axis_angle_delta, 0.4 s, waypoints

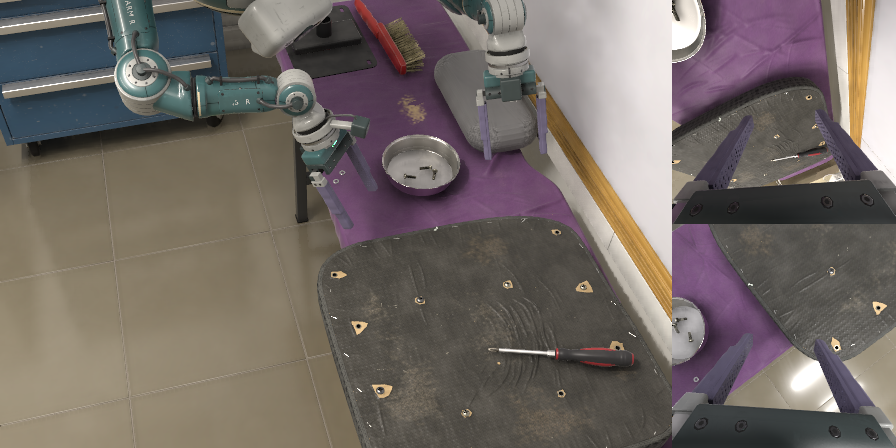R 345 97 152, 27 38 -88, 74 -67 -7, 80. L 327 376 193, 41 7 -91, 30 93 21, 80. Camera 1253 -187 1170, -64 17 -75, 25 97 1

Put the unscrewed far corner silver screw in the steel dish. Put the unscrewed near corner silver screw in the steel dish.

done
